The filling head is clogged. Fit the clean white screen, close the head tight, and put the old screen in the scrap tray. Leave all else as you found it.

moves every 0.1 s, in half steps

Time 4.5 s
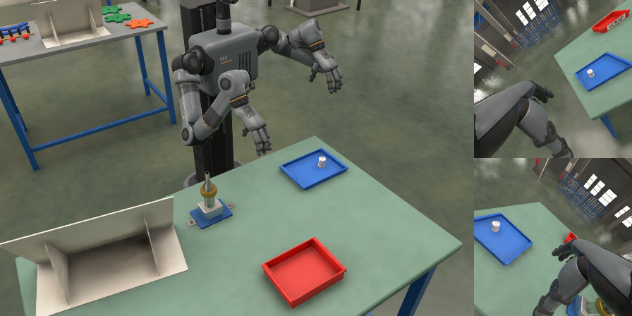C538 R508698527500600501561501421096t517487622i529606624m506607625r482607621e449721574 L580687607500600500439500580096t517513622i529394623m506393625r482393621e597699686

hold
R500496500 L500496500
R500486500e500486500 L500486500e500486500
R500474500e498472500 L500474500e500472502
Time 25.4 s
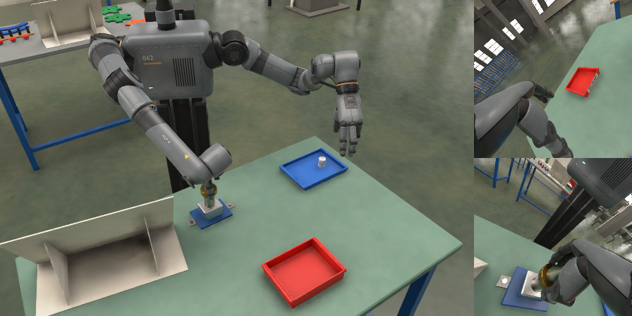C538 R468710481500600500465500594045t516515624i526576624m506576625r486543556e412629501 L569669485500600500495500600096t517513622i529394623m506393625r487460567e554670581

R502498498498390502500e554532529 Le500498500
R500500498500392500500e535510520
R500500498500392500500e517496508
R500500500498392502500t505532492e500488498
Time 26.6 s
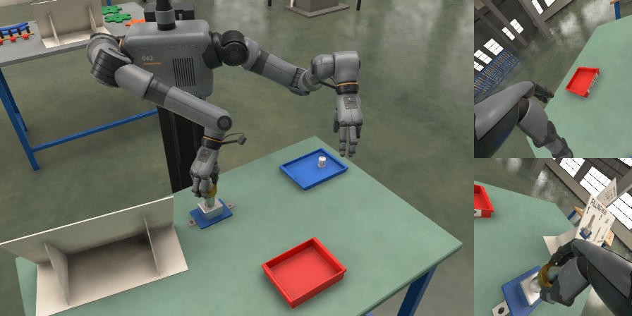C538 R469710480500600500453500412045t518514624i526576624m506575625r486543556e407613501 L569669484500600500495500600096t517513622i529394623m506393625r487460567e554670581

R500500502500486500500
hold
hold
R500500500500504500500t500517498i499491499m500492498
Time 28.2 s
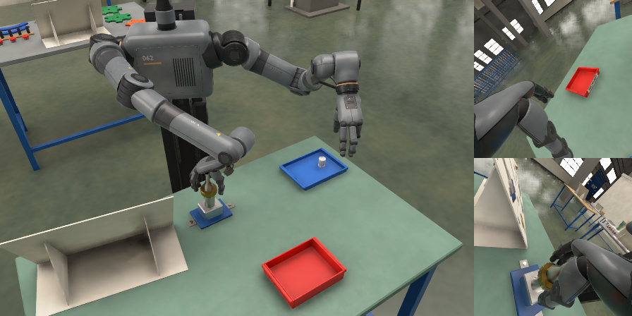C538 R469710481500600500410500543065t517506624i527587625m506587625r487540566e419634505 L569669484500600500495500600096t517513622i529394623m506393625r487460567e554670581

R498502498500606498500
R498500498500606500500e472526489
R498500498500606500500e447508479
R498500498498606498500
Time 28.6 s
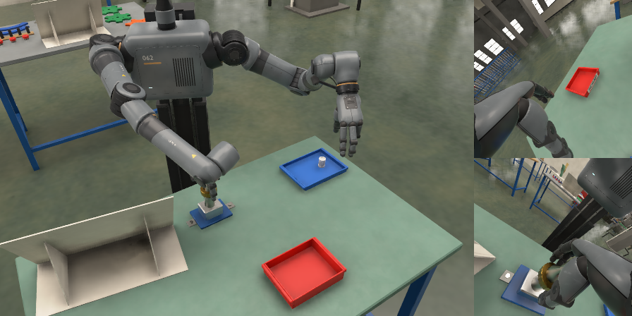C538 R469710481500600500459500591065t517506624i527587625m506587625r487540567e413640503 L569669484500600500495500600096t517513622i529394623m506393625r487460567e554670581

R498502500500606498500
R498500500500606498500
R498500500500606498500
R498498500500606498500
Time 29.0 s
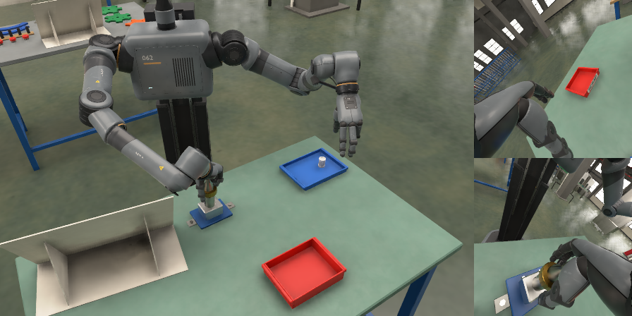C538 R469710480499600500547500588065t517506624i527587625m506587625r487540567e390642496 L569669484500600500495500600096t517513622i529394623m506393625r487460567e554670581

R500498502500606498500
R500498502498606496500
R500498502498606496500e412460505
R500498502498596496500
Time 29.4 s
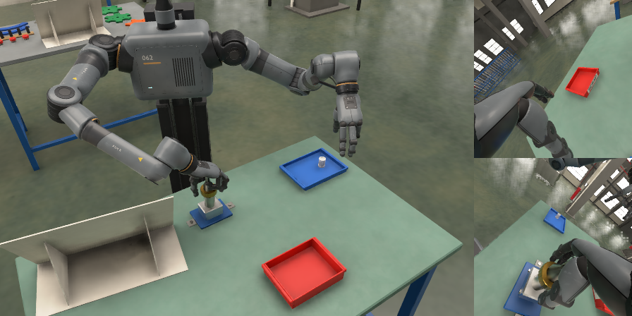C538 R469710480499600500593501537065t517506624i527587625m506587625r487540567e369638496 L569669484500600500495500600096t517513622i529394623m506393625r487460567e554670581

R501498504498586498500e482404500 Le500502500
R503498506500576498500e528366500
R502496502500564498500
R502498504500554498500
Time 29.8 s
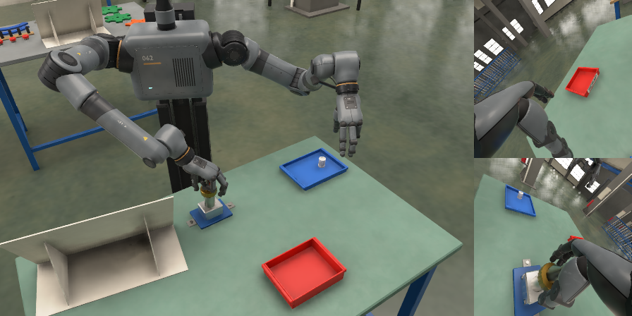C538 R469710481500600500597500475065t517506624i527587625m506587625r487540567e373613497 L569669484500600500495500600096t517513622i529394623m506393625r487460567e554670581

R498498502500536498500
R496498497
hold
R498500498500500500500
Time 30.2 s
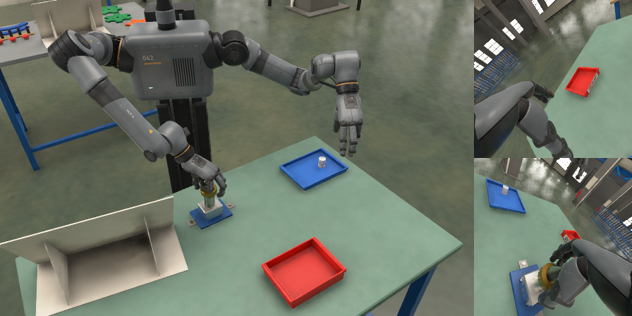C538 R469710480500600500593500464065t517506624i527587625m506587625r487540567e383601500 L569669484500600500495500600096t517513622i529394623m506393625r487460567e554670581

hold
hold
hold
hold
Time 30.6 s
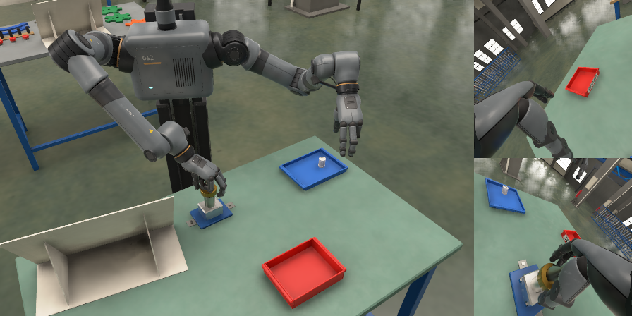C538 R469710481500600500593500464065t517506624i527587625m506587625r487540567e383600500 L569669484500600500495500600096t517513622i529394623m506393625r487460567e554670581

R498500500t500503500i500495500m500495500
Rt500504500
Ri500495500m500495500
Rt500503500i500495500m500495500
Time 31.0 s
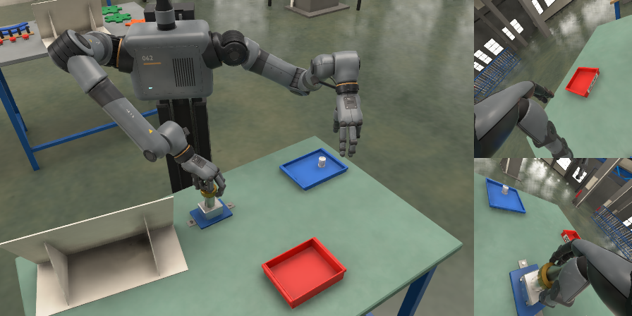C538 R469710481500600500593500464056t517509624i527582625m506582625r487540567e383600500 L569669484500600500495500600096t517513622i529394623m506393625r487460567e554670581

Rt500503500i500495500m500495500
Rt500503500i500495500m500494500
Rt500504500i500495500m500494500
Rt500504500i500501500m500500499
Rt500503500i500499500m500497499
Rt501515498i499493499m500492498r500500498
Rt502526495i499486498m500485496r500500497
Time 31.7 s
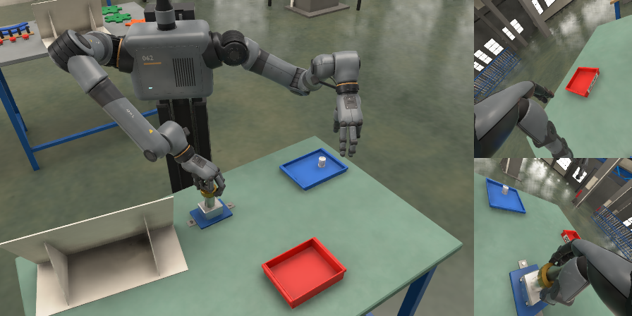C538 R469710481500600500593500464048t517514624i526578625m506578625r487540566e383600500 L569669484500600500495500600096t517513622i529394623m506393625r487460567e554670581

Rt502530493i499483497m500483495
Rr500500497
R498500500500496500500t502531492i499482496m500481494r500500497
R500500500500486500500e472528489
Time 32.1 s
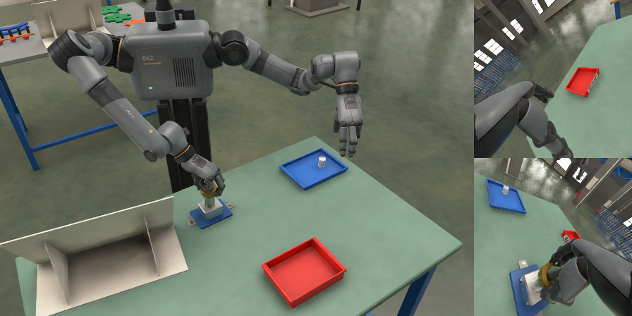C538 R469710481500600500594500465045t517515624i526576625m506577625r487541562e382601500 L569669484500600500495500600096t517513622i529394623m506393625r487460567e554670581

R500500502500470502500r500500497
R498502502500450502500
R498502500500428500500
R496502499500410500500t504532492i499484497m500482495r500501498
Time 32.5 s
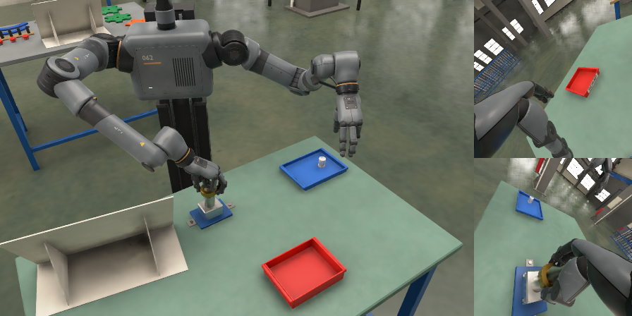C538 R469710481499600500600501501045t516514624i526575624m506576624r487540559e370621496 L569669484500600500495500600096t517513622i529394623m506393625r487460567e554670581

R496502499500400500500
R498502498500394502500
R498502498500390502500r500501499
R498502498500390502500
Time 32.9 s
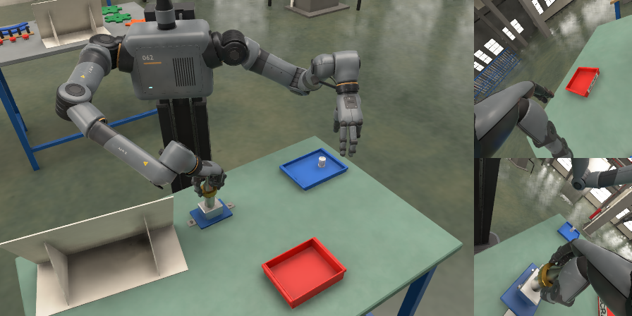C538 R469710481501600500570500571045t517515623i526576625m506577625r487542558e379636495 L569669484500600500495500600096t517513622i529394623m506393625r487460567e554670581

R498502498500390502500
R500502498498390502500
R500500498498390502500
R500500498496390502500
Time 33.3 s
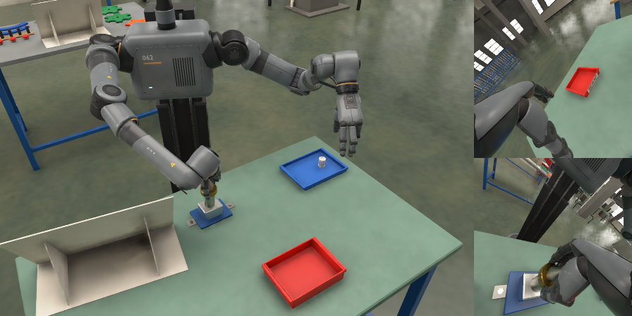C538 R469710481502600501495499600045t517515623i526576625m506577625r487542557e403639499 L569669484500600500495500600096t517513622i529394623m506393625r487460567e554670581

R500500498496390502500
R500500498496392502500
R500500498496392502500
R500500498496390502500
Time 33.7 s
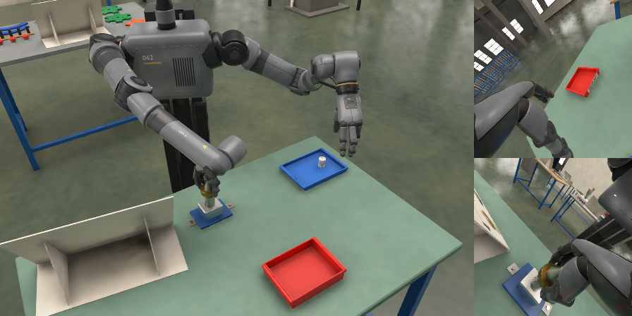C538 R469710481501600501431500572045t517515624i526576625m506576625r487542557e418635505 L569669484500600500495500600096t517513622i529394623m506393625r487460567e554670581

R500500500496390502500e510462501
R500500500498390502500e487472492 Le500502498
R502500498500390500500
R502500500500390500500e472454485
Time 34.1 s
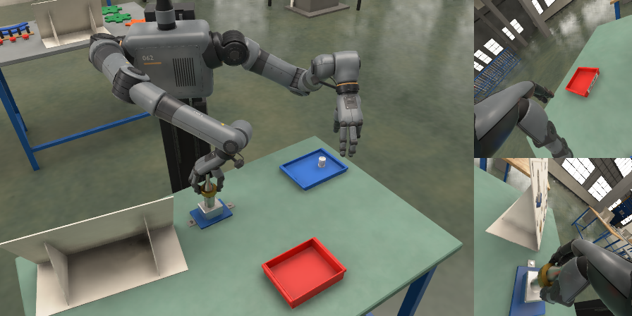C538 R469710481500600501401500487045t517514624i526576625m506576625r487542557e417627504 L569669484500600500495500600096t517513622i529394623m506393625r487460567e554670581

R500500500498392500500
R500500500500394500500e456454484
R500500500500408500500
R500500502500426500500
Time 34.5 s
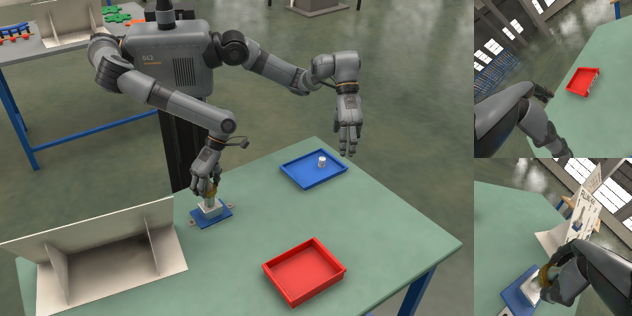C538 R469709480500600500439500421045t517514624i526576625m506576625r487542557e408617500 L569669484500600500495500600096t517513622i529394623m506393625r487460567e554670581

R500500502500458500500
hold
hold
Rt501525495i499487497m500487496
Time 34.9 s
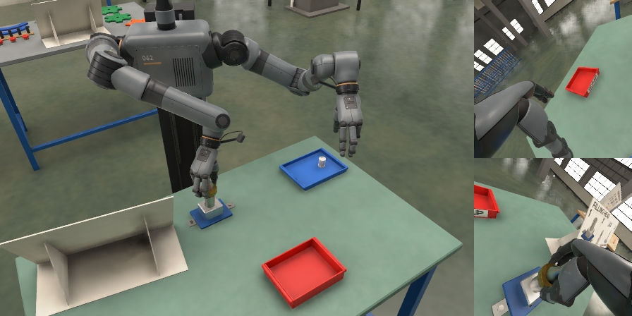C538 R469709480500600500455500411045t518515624i526576625m506576625r487542557e405614500 L569669484500600500495500600096t517513622i529394623m506393625r487460567e554670581

R500500502500504500500t500508499i500496499m500495499
R500500502500512500500t500499500i500501500m500501500
R500500502500520500500t500499500i500501500m500501500
R500500502500534500500t500498500i500501500m500501500
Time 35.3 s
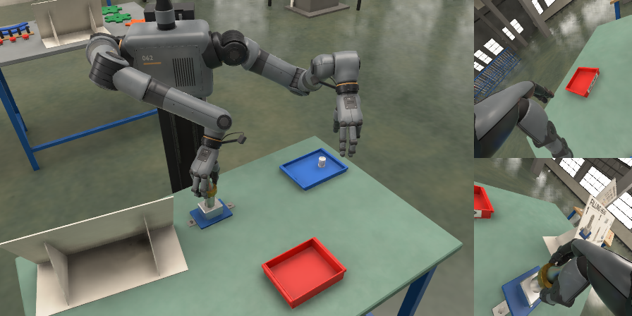C538 R469709481500600500447500415049t517513624i526578625m506578625r487542557e406615500 L569669484500600500495500600096t517513622i529394623m506393625r487460567e554670581

R500500500500552500500t501498500i500502500m500501500
R500500500500576500500t501495500i500505500m500505500r500499501
R500500500500596500500t500493500i501510500m500510500r500499505
R500500500500604500500t499495500i501507500m500508500r500499505
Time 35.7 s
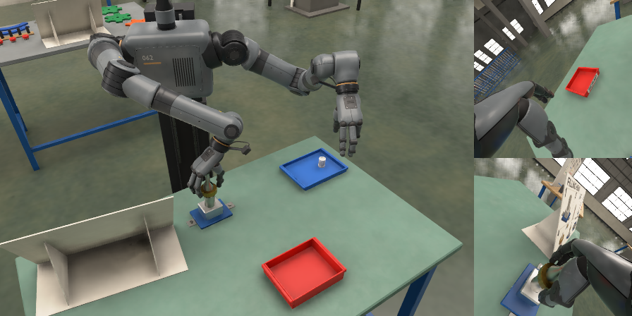C538 R469709481500600500416500446056t518509624i527582625m506581625r487542558e413623502 L569669484500600500495500600096t517513622i529394623m506393625r487460567e554670581

R500502500500606498500t499498500r500499506
R498502498498606498500r500499505
R498500498500604500500m500500499
R498500500500604500500r500500502
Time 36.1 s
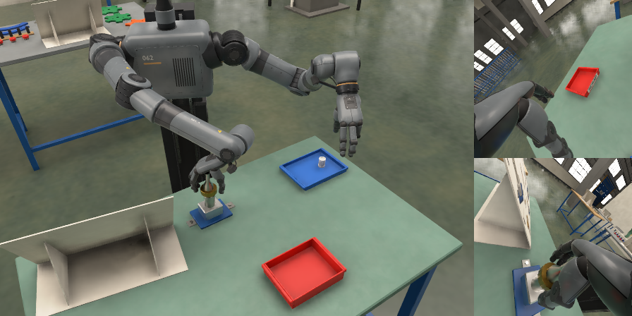C538 R469709481500600500406500533065t517506624i527587625m506588625r487540566e418635505 L569669484500600500495500600096t517513622i529394623m506393625r487460567e554670581

R498500500500606500500
R498502498500606498500e474516485
R498502498498606498500
R498500498498606498500
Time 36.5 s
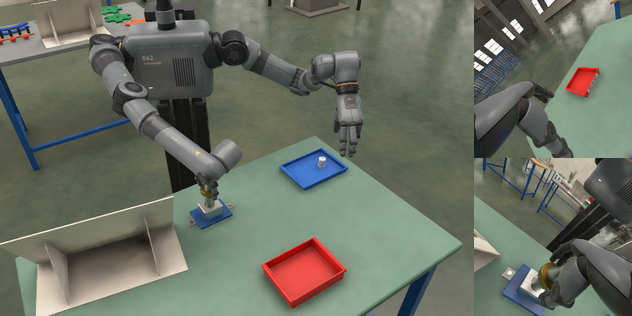C538 R469710481500600500459500591065t517506624i527587625m506587624r487540566e412640503 L569669484500600500495500600096t517513622i529394623m506393625r487460567e554670581

R498500500500606498500
R496500501500606498500
R498500500500606498500
R498498500500606498500
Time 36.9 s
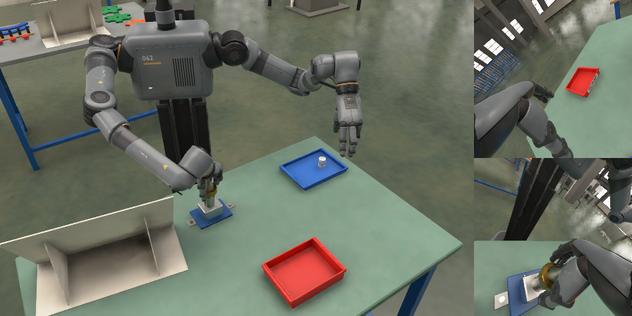C538 R469710480499600500537501593065t517506624i527587625m506587624r487540566e390643497 L569669484500600500495500600096t517513622i529394623m506393625r487460567e554670581

R498500500499606496500
R500500502498608496500
R500498502498606498500
R500498502499598496500e438440504
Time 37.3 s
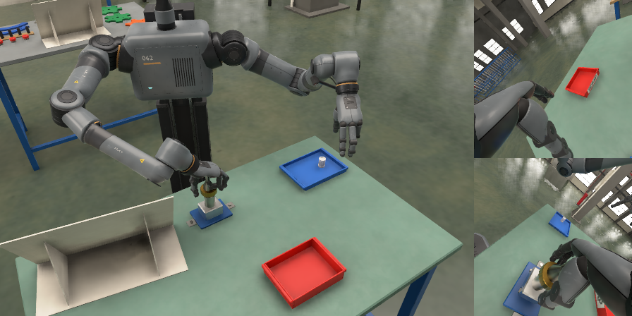C538 R469710480498600500593502537065t517506624i527587625m506587624r487540566e369640497 L569669484500600500495500600096t517513622i529394623m506393625r487460567e554670581

R501498504498592496500e478396499 Le500500498
R501496504498578498500e522366497
R503496506500560498500e557360505
R505498507502548498500
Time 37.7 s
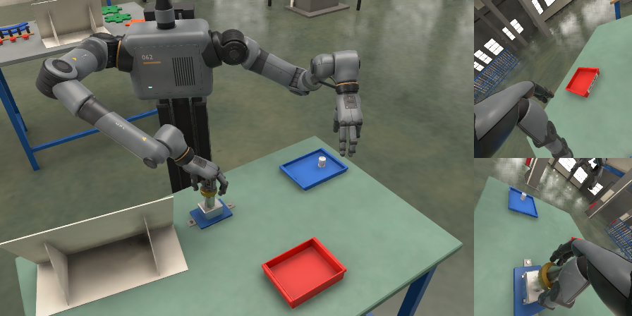C538 R469710481499600500598501479065t517506624i527587625m506587624r487540566e372614497 L569669484500600500495500600096t517513622i529394623m506393625r487460567e554670581

R498498498500534498500
hold
R496500499498502500500
hold
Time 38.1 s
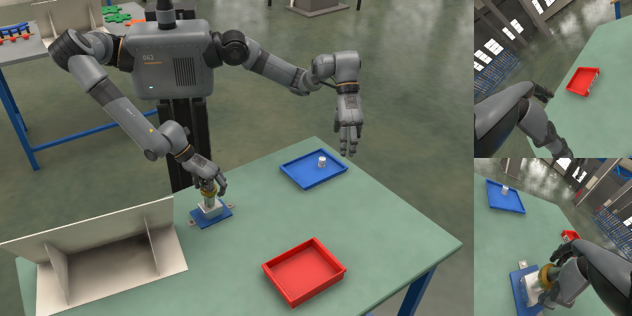C538 R469709481500600500593500464065t517506624i527587625m506587624r487540566e383600500 L570669485500600500495500600096t517513622i529394623m506393625r487460567e554670581

hold
hold
hold
hold
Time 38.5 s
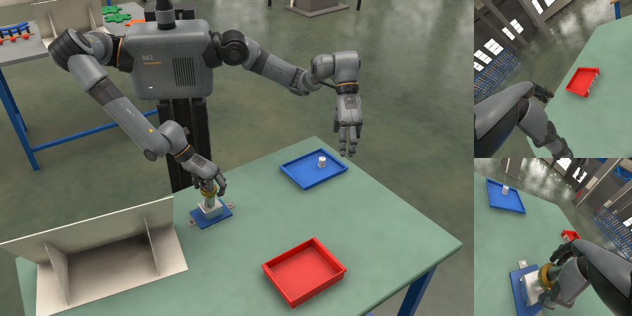C538 R469709481500600500593500464065t517506624i527587625m506587624r487540566e384600500 L569669484500600500495500600096t517513622i529394623m506393625r487460567e554670581

hold
hold
R500500502
hold
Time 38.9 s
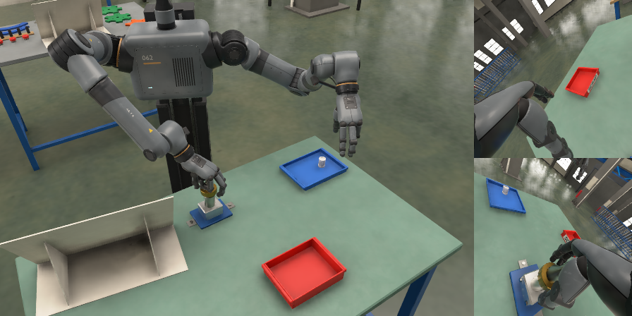C538 R469709481500600500593500464065t517506624i527587625m506587624r487540566e384600500 L569669484500600500495500600096t517513622i529394623m506393625r487460567e554670581

hold
Rt500504500i500496500m500496500
Rt500505500i499495500m500495500
Rt500505500i500495500
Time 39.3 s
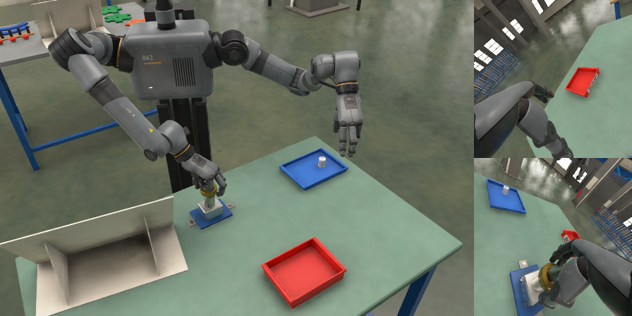C538 R469709481500600500593500464059t517509624i527584625m506584624r487540566e384599500 L569669484500600500495500600096t517513622i529394623m506393625r487460567e554670581

Rt500505500i500495500m500495500
R500500500t500504500i500495500m500495500
Rt500504500i500495500
Rt500499500i500495500m500496500
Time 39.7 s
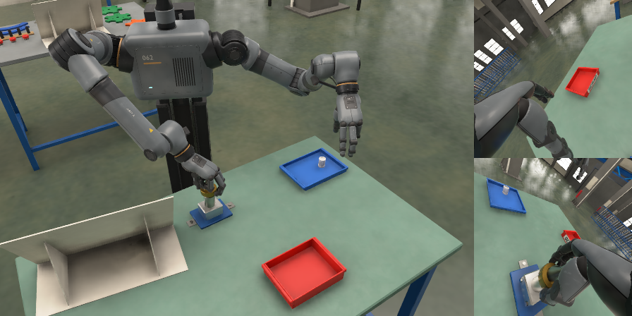C538 R469709481500600500593500464050t517512624i526578625m506578624r487540566e384600500 L569669484500600500495500600096t517513622i529394623m506393625r487460567e554670581

Ri500500501m500499500
Rt500509500i500496500m500497500
Rt501522497i499490498m500492498r500500497
Rt502532493i499484497m500486496
Rm500486496r500500497
Rt503532492i499482497m500483496r500500497
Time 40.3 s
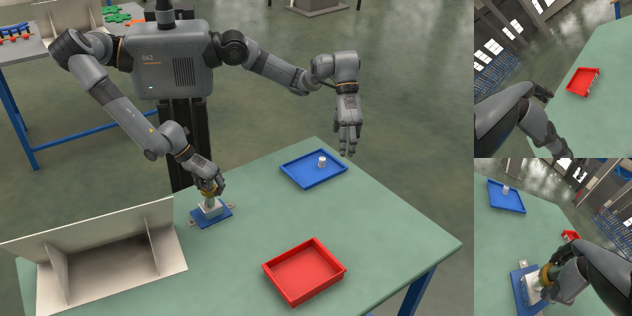C538 R469710481500600500593500464046t517515624i526577625m506578624r487540563e384600500 L569669484500600500495500600096t517513622i529394623m506393625r487460567e554670581

R500500500500496500500i499482496r500500497
R500500500500488500500r500500497
R500500500500472500500e445560483
R500500502500454500500r500501497
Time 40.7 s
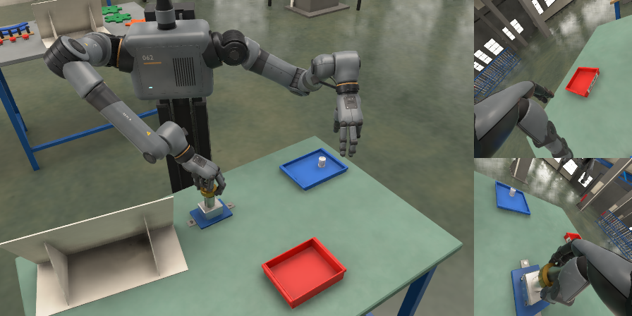C538 R469710481500600500597500474045t517515624i526576625m506577624r487540560e378606498 L569669484500600500495500600096t517513622i529394623m506393625r487460567e554670581

R500500500502430500500
R498502500502412500500
R498502500500400500500i499484497m500485496r500501499
R498502500500392500500
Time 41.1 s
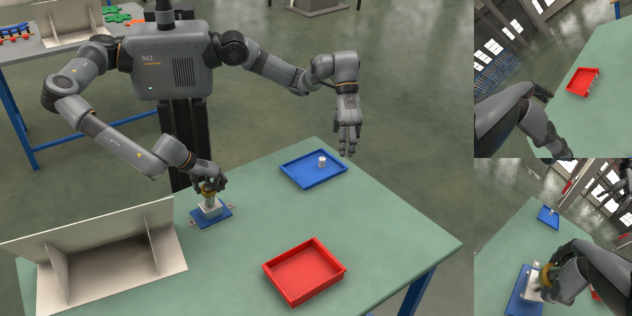C538 R469709481500600500594500535045t516515624i526577625m506577624r487542558e370631496 L569669484500600500495500600096t517513622i529394623m506393625r487460567e554670581

R500502500500390500500
R500502500500390502500
R500500500498390502500
R500500500498390502500
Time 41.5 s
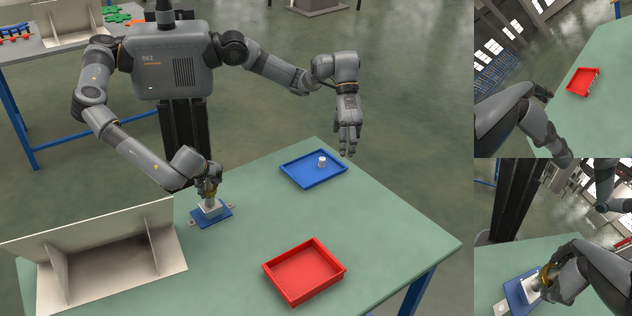C538 R469709481501600500537499593045t516515624i526577625m506577625r487542557e390638496 L569669484500600500495500600096t517513622i529394623m506393625r487460567e554670581

R502500502498390502500
R502500502498390502500
R500500502496390502500
R500500502496390502500
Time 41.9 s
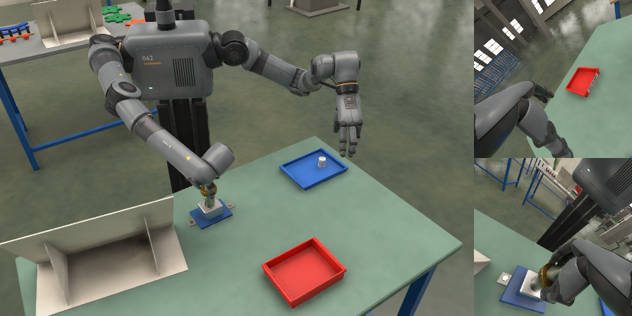C538 R469709481502600501467499594045t517515624i526577625m506576625r487542557e412638502 L569669484500600500495500600096t517513622i529394623m506393625r487460567e554670581

R500500502496390502500
R500500502496390502500
R500500502496390502500e513462504 Le500500498
R500500502496390502500e489470493 Le502494504
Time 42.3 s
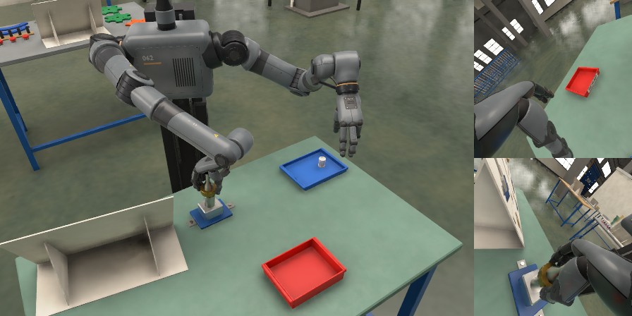C538 R469709481501600501405500531045t518515624i526576625m506576624r487542557e419631505 L569669484500600500495500600096t517513622i529394623m506393625r487460567e554670581

R500500500496388501500e476466485
R500500500498388500500
R500500502498390500500e468448486
R500500502498392500500
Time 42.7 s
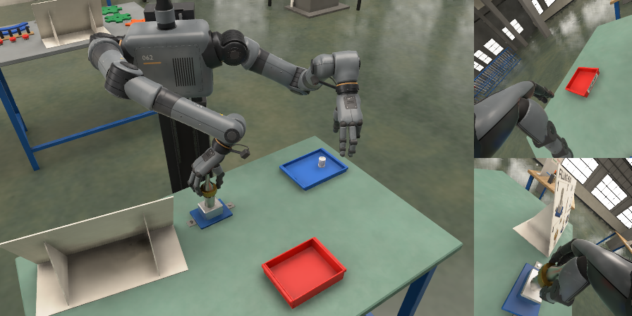C538 R469709481500600501408501460045t518515624i526577625m506576624r487542557e412622502 L569669484500600500495500600096t517513622i529394623m506393625r487460567e554669581

R500500502498402500500
R500500502498420500500
R500500502498452500500
hold
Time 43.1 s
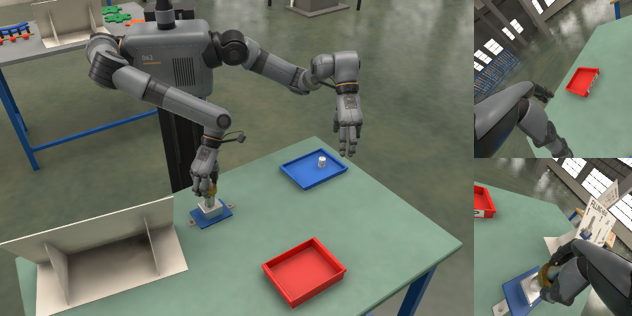C538 R469709481500600500451500413045t518515624i526577625m506576625r487542557e405614500 L569669484500600500495500600096t517513622i529394623m506393625r487460567e554669581

R500500502500496500500
hold
hold
R500500502500502500500t500526494i499486497m500488496r500501499
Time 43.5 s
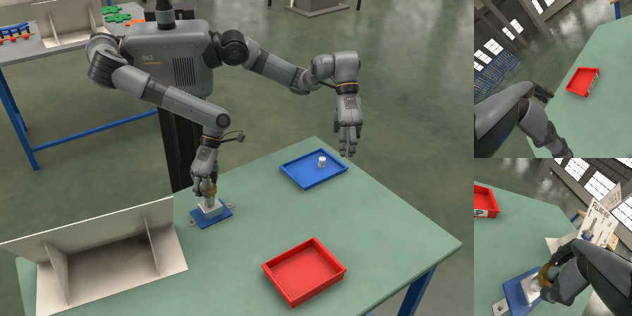C538 R469709481500600500454500411045t518515624i526577625m506576625r487542557e405613500 L569669484500600500495500600096t517513622i529394623m506393625r487460567e554669581

R500500502500504500500t500510499i500495500m500495499r500500499
R500500502500510500500t500499500i500501500m500501500r500499500
R498500502498518500500i500501500r500499501
R498500502498534498500t501498500i500501500m500501500
